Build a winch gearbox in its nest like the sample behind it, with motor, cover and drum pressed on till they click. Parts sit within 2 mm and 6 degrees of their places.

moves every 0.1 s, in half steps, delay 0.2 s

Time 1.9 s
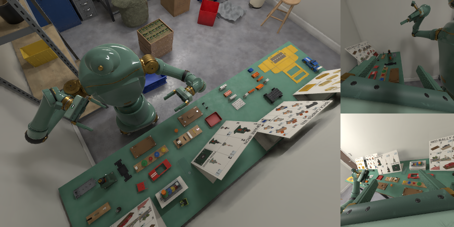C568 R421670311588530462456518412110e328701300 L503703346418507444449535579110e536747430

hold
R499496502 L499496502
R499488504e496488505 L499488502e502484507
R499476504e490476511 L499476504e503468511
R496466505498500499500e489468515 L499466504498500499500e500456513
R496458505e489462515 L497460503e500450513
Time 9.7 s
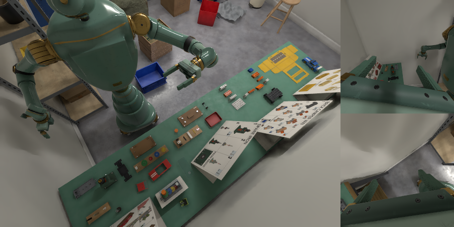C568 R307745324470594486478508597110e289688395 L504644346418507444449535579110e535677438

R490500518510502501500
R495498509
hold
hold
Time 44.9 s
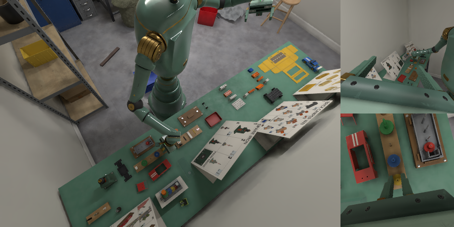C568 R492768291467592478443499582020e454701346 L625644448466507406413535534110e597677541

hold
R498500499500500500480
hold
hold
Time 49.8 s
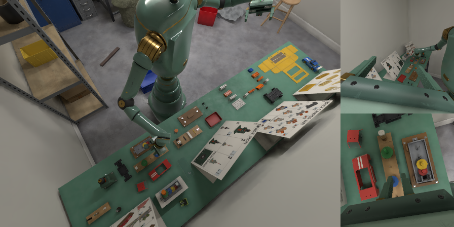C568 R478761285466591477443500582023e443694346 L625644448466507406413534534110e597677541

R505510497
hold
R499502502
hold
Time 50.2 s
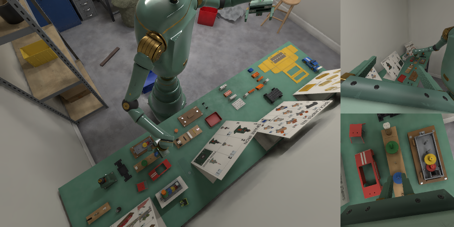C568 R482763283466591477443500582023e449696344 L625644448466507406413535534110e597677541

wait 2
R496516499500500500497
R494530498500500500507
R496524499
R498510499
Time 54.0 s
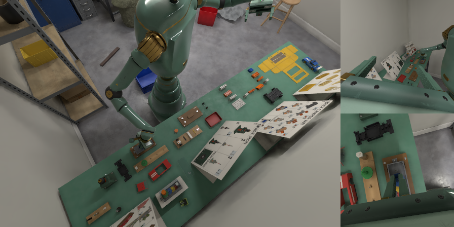C568 R455763295466591476443500582009e426689358 L625644448466507406413535534110e597677541

hold
R499500502
hold
hold
R500500500500500500514
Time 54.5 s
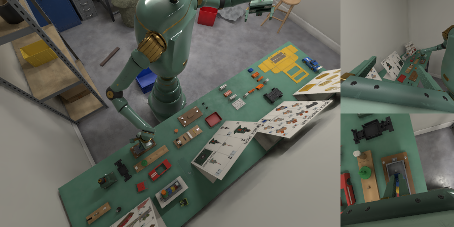C568 R455765296466591476443500582009e427690358 L625644448466507406413535534110e597677541

R500500500500500500509
hold
hold
R500498500
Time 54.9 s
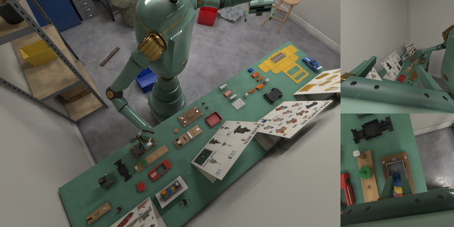C568 R455765296466591476443500582018e427690358 L625644448466507406413535534110e597677541

R498488499
R499478497
R503476484
R508478463500500500503
R516482438
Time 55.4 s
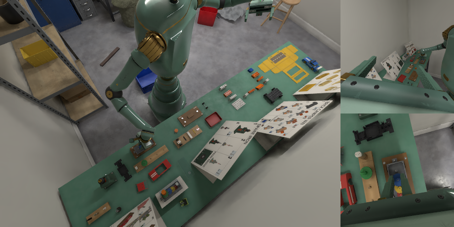C568 R455763295466591476443500582018e426689358 L625644448466507406413535534110e597677541

R520486420499500502500
R522488415
R521488418497500501503
R516498438497500501500
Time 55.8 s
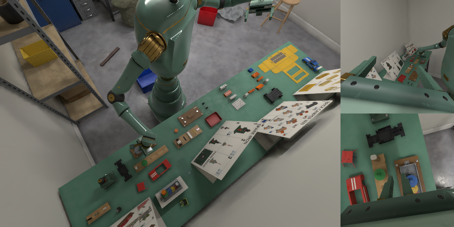C568 R458759281465591476443500582021e435687346 L625644448466507406413535534110e597677541

R511508459
R504512480
R502510494
hold
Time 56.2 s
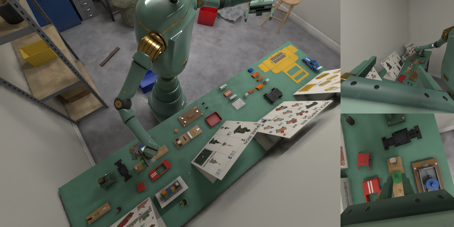C568 R461759269464590476443500582024e443688340 L625644448466507406413535534110e597677541

R500502500
hold
hold
hold
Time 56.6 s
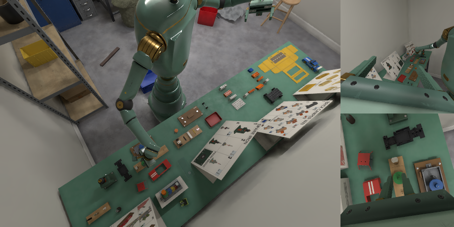C568 R461760269465590475443500582024e443688340 L625644448466507406413535534110e597677541

R496514501500500500503
R494528500500500500496
R496532501
R497530501
R499520502
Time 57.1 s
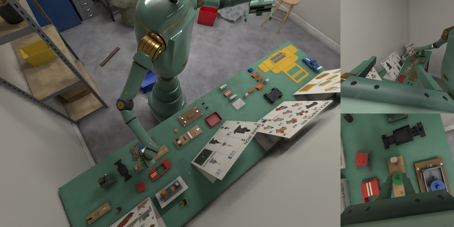C568 R460764269464590475443500582020e445690340 L625644448466507406413535534110e597677541

R500508500
hold
R500500500
R500500500500500500480
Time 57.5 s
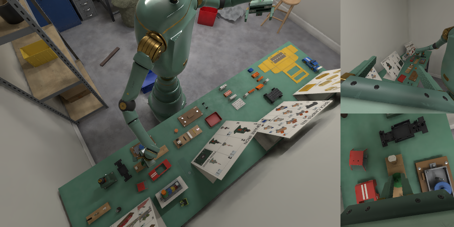C568 R460768269465590475443500582020e446691340 L625644448466507406413535534110e597677541

hold
hold
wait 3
R500488500
R499476502
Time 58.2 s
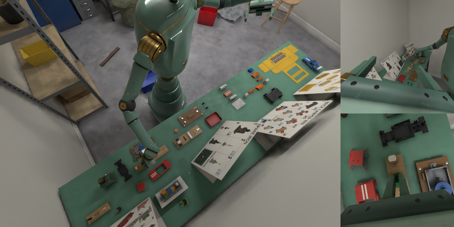C568 R460768269465590475443500582011e446691340 L625644448466507406413535534110e597677541

R497462509e477490505
R489458520
R477464545
R465476568
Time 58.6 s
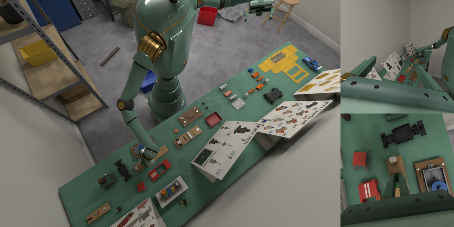C568 R460762270465590475443500582011e441688342 L625644448466507406413535534110e597677541

R458486583
R458492581
R469502563
R478512541
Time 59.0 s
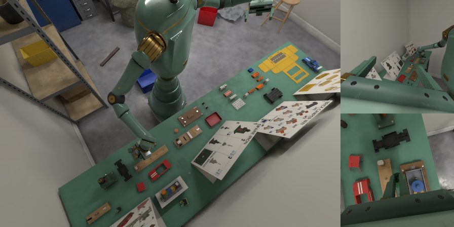C568 R453757284465590475442501582011e427685352 L625644448466507406413535534110e597677541

R489514520
R497510508
R500506500
hold
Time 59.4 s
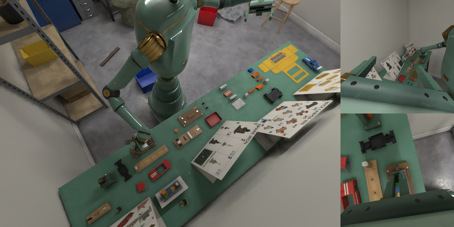C568 R449759292465590475443500582011e424685357 L625644448466507406413535534110e597677541

R500500500
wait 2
R498504499
R498508499
R498510499
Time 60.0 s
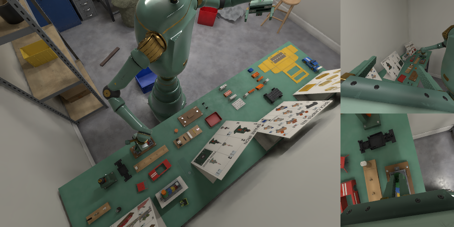C568 R449760292465590475443500582011e424685357 L625644448466507406413535534110e597677541

R500510500
R500512500
R500512500
R500508500
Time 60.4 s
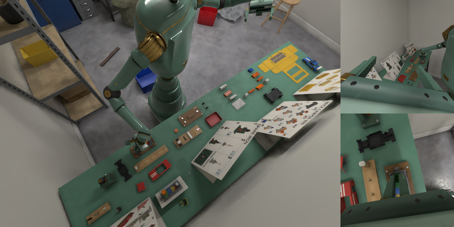C568 R449762292465590475443500582011e425686356 L625644448466507406413535534110e597677541

hold
hold
hold
R499500502499500502515
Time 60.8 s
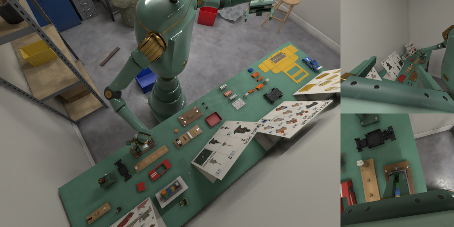C568 R449764292465590475443500582011e425687356 L625644448466507406413535534110e597677541

R499500502499500502507
hold
hold
R500492500
R500482500
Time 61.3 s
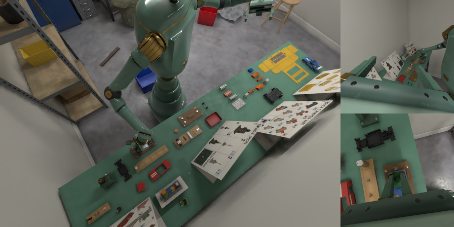C568 R449764292464590475443500582018e425687356 L625644448466507406413535534110e597677541

R498474499
R498472499
R499476485500500500503e499496496
R501480460
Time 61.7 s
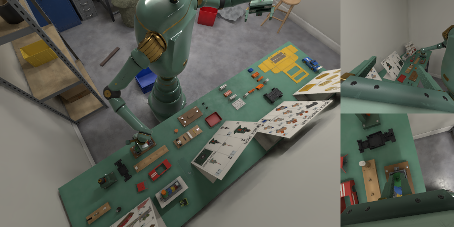C568 R449760292464590475443500582018e424685356 L625644448466507406413535534110e597677541

R500488435500500500505
R500496416
R500498405499500502505
R500498403497500501500
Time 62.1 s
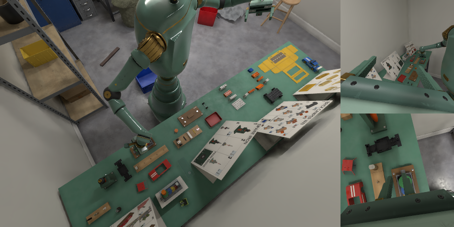C568 R449757282464590475443500582026e429684349 L625644448466507406413535534110e597677541

R500504418
R500516443
R499520470
R499516489
